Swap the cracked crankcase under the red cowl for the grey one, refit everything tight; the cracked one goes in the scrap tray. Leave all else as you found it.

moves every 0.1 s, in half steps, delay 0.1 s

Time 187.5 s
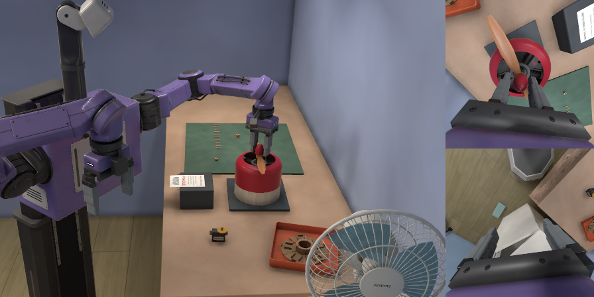C527 R441665512500600500557500582094e362626487 L534704655500600500414500550039e476667712

hold
hold
hold
L500500498498502498494
L500500498498530498500
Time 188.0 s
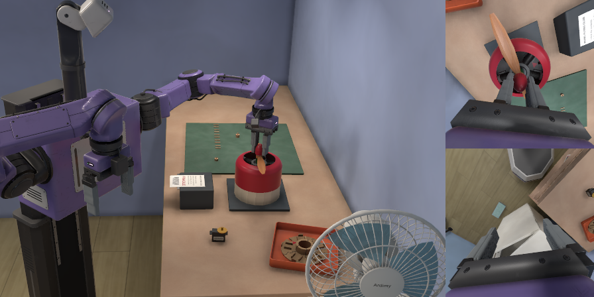C527 R441665512500600500557500582094e362626487 L534704655500600500413500549028e475667712

L500500498500574500500
L500500498500614500500
L500500498500638500500
L500500498500648500500
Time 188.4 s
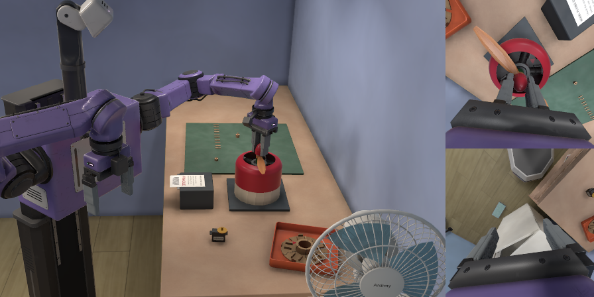C527 R441665512500600500557500582094e362626487 L534704655500600500447500585028e476668712

L500500500500650500500
L500500500500650500500
L500500500500650500500
L500500500500650500500
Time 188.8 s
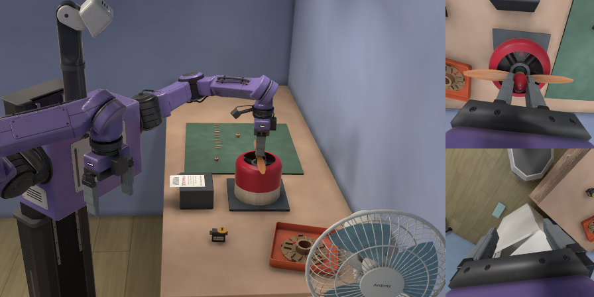C527 R441665512500600500557500582094e362626487 L534704655500600500526500597028e476670711

L500500500500652500500
L500500500500652500500
L500500500500652500500
L500500502500650500500
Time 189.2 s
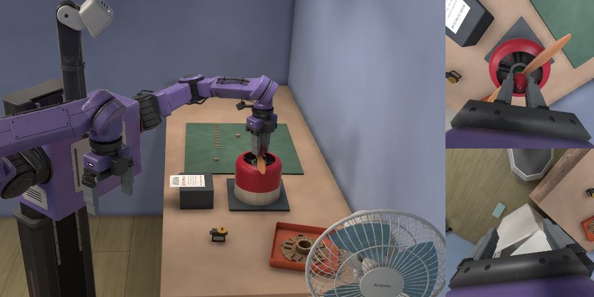C527 R441665512500600500557500582094e362626487 L534704655500600500589500546028e476671711

L502500502500650500500
L502500502500650500500
L502500502500650500500
L502500502500650500500
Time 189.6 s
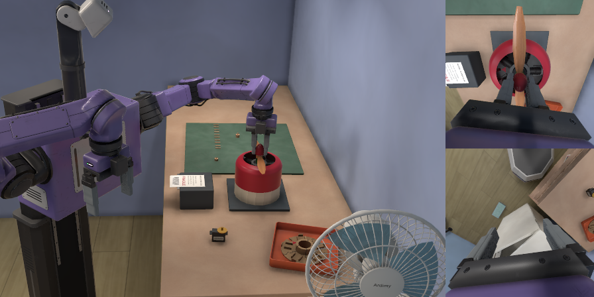C527 R441665512500600500557500582094e362626487 L534704655500600500594500466028e476673711

L502500502500652500500
L502500502500652500500
L504500503502652500500
L504500501502650500500
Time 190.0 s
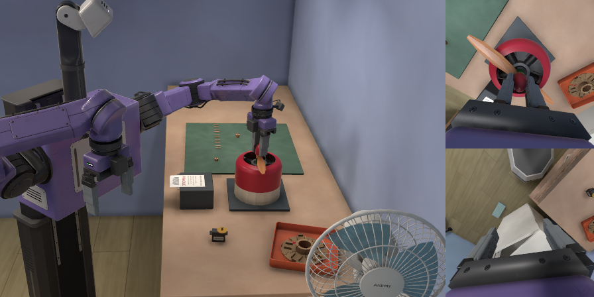C527 R441665512500600500557500582094e362626487 L534704655500600500538500408028e477675711

L504500501500650500500
L504500501500650500500
L504500501500650500500e503522496
L504500501500650498500
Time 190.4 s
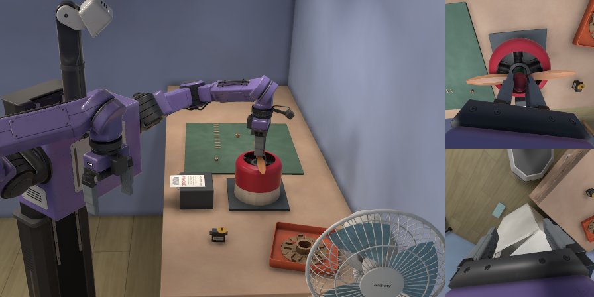C527 R441665512500600500557500582094e362626487 L534704655500600500458500409028e477677710

L504500501500650498500
L502500500500652498500
L502500498500650500500
L502500498500622500500
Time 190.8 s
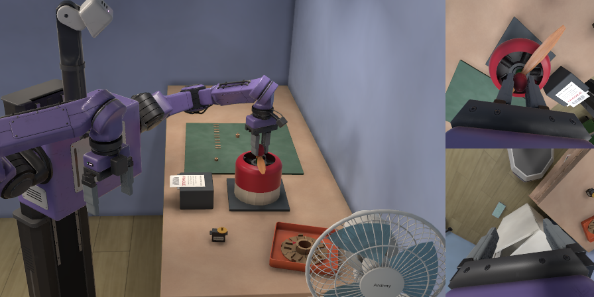C527 R441665512500600500557500582094e362626487 L534704655500600500405500469028e478680709

L502500498500578500500
hold
hold
hold
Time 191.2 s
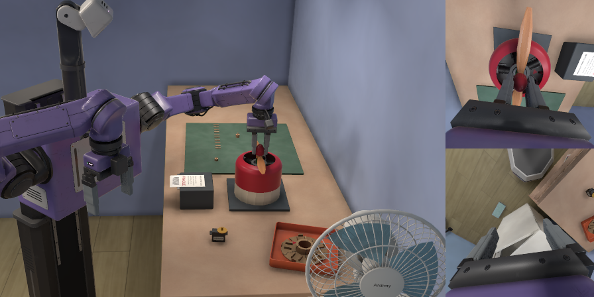C527 R441664512500600500557500582094e362626487 L534704655500600500400500503028e478681708

hold
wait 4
L500500498500500500510
hold
hold
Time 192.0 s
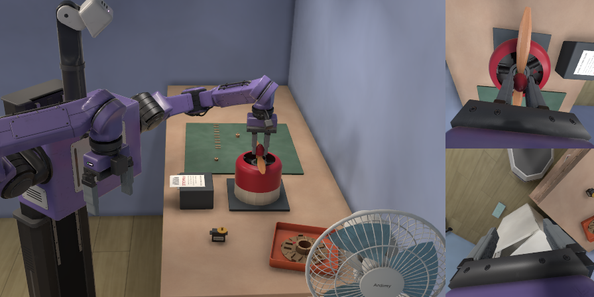C527 R441665512500600500557500582094e362626487 L534704655500600500400500504038e478681708

L500500500
L500500502500494500500
L500500502500460500500
L500500500500418498500
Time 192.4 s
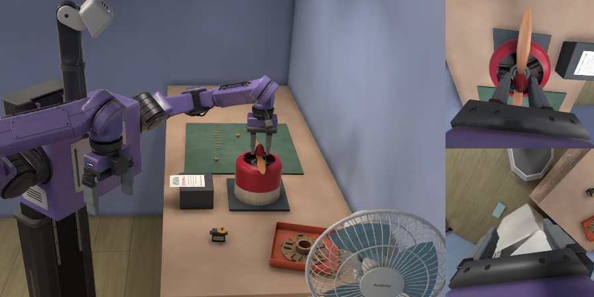C527 R441665512500600500557500582094e362626487 L534705655500600500400500502038e478681708

L500498500500384498500
L500498498500368500500
L500498500498362500500
L500500500500362500500
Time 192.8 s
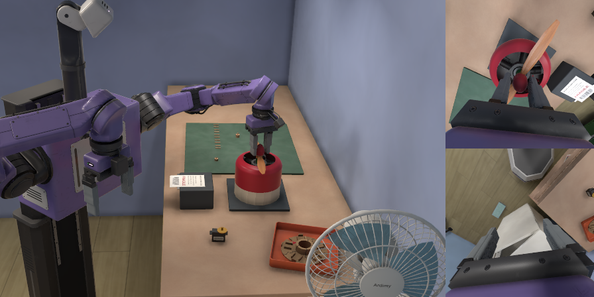C527 R441665512500600500557500582094e362626487 L534704655500600500416500445038e478678709

L500500500500360500500
L500500500500362500500
L500500500500360500500
L500500500500360500500
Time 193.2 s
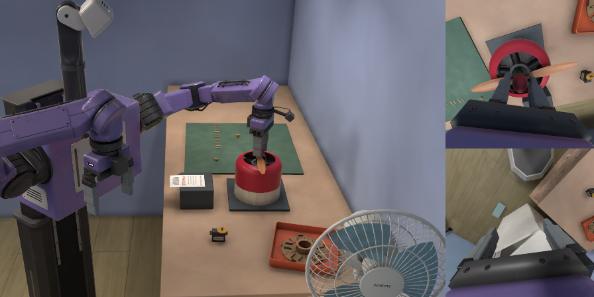C527 R441665512500600500557500582094e362626487 L534704655500600500478500403038e477676710

L500500500500360500500
L500500500500360500500
L500500500500362500500
L500500500500366500500
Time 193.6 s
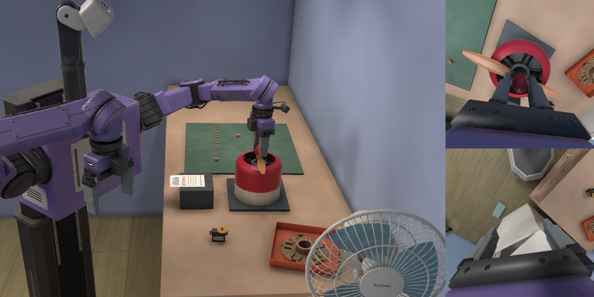C527 R441665512500600500557500582094e362626487 L534704655500600500552500414038e477674711

L500500500500400500500
L500500500500440500500
hold
L500500500500492500483
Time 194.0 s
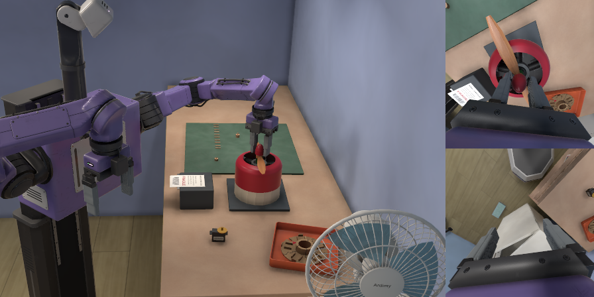C527 R441665512500600500557500582094e362626487 L534704655500600500588500452038e476673711

hold
hold
hold
L500500498500506500492
L500500498500538500500
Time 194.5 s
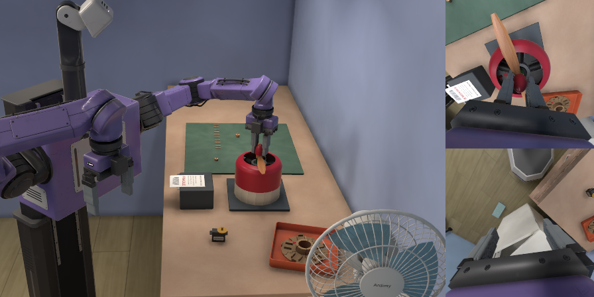C527 R441665512500600500557500582094e362626487 L534704655500600500589500454028e476673711

L500500498500578500500
L500500498500610500500
L500500500500628500500
L500500500500632500500
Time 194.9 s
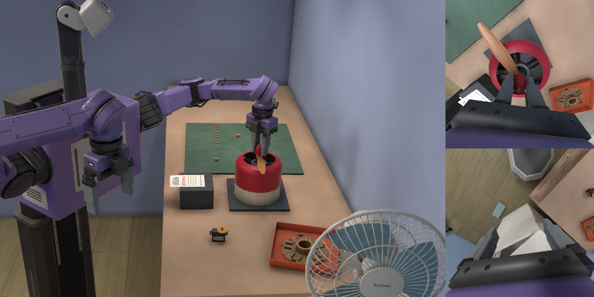C527 R441665512500600500557500582094e362626487 L534704655500600500563500423028e477674711

L500500500500634500500
L500500500500634500500
L500500500500636500500
L500500500500636500500
